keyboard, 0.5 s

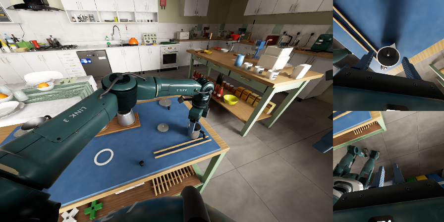R 368 218 151, -1 100 0, 97 1 26, 25. L 143 405 397, 0 100 0, 53 0 85, 79. Base. Head 11 39. Camera 1311, 0 62 78, 100 0 0

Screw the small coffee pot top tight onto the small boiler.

L> f8
